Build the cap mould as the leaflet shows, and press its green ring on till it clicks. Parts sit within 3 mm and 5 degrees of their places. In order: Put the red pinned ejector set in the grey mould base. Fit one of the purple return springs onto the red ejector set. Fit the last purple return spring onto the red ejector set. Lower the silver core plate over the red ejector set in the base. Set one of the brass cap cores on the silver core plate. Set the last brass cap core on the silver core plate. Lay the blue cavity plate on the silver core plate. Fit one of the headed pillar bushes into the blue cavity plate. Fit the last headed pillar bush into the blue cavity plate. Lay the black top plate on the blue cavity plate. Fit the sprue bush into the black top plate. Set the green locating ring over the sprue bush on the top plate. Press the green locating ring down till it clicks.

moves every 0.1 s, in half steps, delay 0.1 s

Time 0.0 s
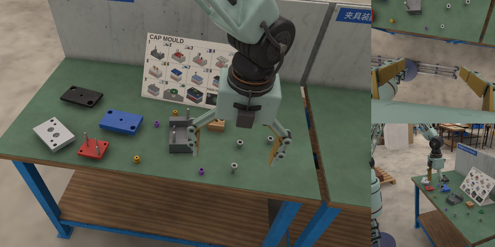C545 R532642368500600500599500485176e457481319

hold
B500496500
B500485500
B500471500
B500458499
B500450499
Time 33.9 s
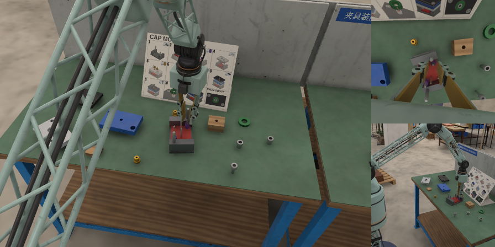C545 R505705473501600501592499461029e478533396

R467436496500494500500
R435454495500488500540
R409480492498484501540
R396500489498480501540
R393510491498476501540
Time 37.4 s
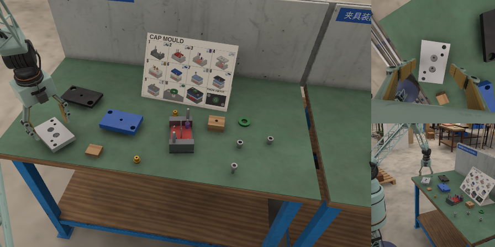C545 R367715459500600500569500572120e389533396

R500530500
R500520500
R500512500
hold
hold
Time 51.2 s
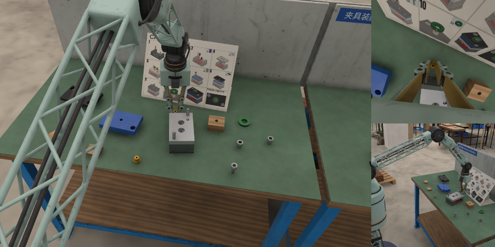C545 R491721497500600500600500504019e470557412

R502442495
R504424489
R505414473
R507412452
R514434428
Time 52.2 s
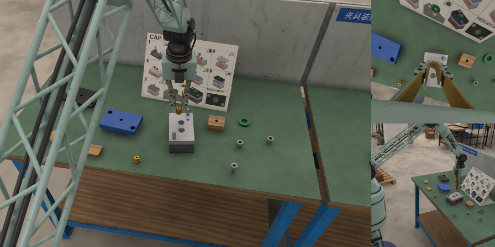C545 R497695468500600502600500504019e473522390

R511512445
R508518462
R505516482
R502510495
R500506500499500498500
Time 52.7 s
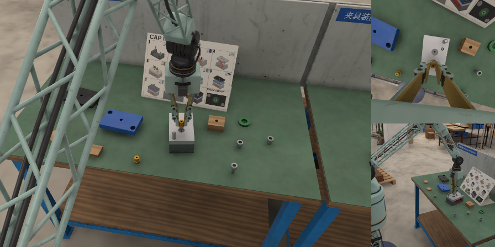C545 R499698457500600500600500504019e475521388

hold
hold
hold
R500502500
R502504499
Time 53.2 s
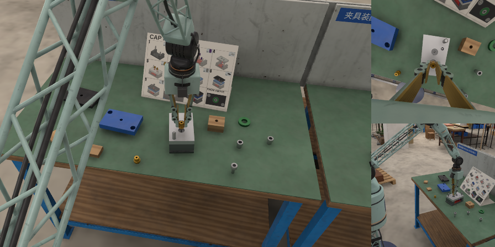C545 R499699457500600500600500504019e475522388

R502508499
R499510498
R500510500
R500510500
R500510500
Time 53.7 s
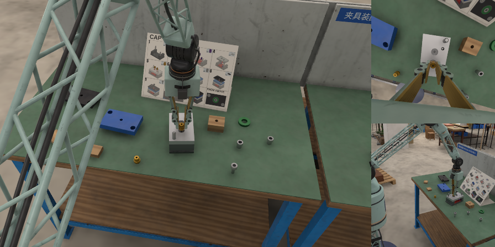C545 R499702457500600500600500504019e475523389

R500512500
R500510500
R500510500
R500510500
R500510500
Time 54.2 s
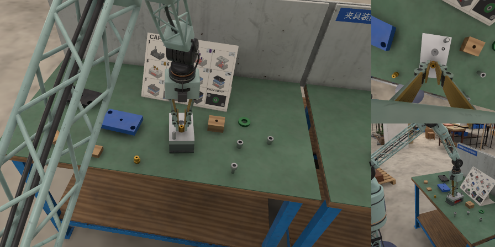C545 R499705457500600500600500504019e476525391

R500510500
R500506500
R500504500
hold
hold
R500500500500500500513
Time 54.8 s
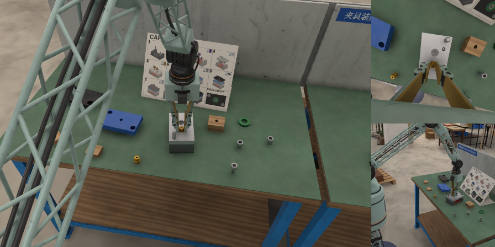C545 R499707457500600500600500504019e476526392

hold
hold
hold
hold
hold
R500486500
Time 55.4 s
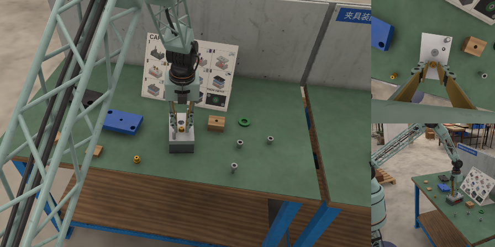C545 R499707457500600500600500504033e476526392

R499468498
R492446493
R479436488
R453450472
R429474455498500501511
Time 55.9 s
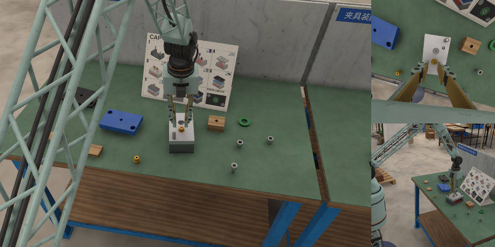C545 R496695455501600501600499504033e471516384

R414500449
R413516447
R413524447
R413526447
R419532449
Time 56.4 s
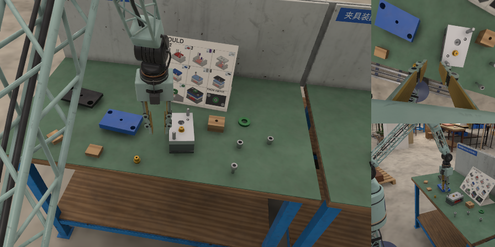C545 R473697441501600501600499504044e457510382

R426540454
R442548464
R460552473
R479548484
R490538494
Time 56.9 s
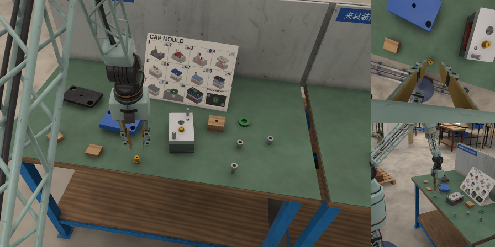C545 R457709431501600501600499504044e450515388

R496526497
R498516501
hold
hold
hold
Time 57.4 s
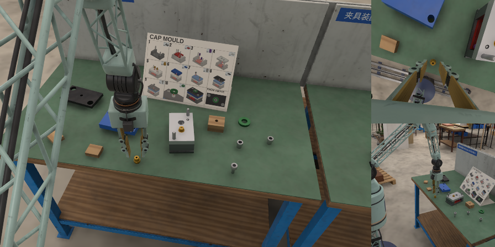C545 R456714431500600500600500504044e450518391

R500514500
R500526500
R500534500
R500530500
R500522500
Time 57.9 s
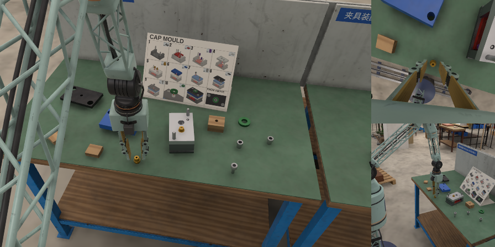C545 R456719430500600500600500504044e451523395

R500512500
R500504500
hold
R500500500501500502472
hold
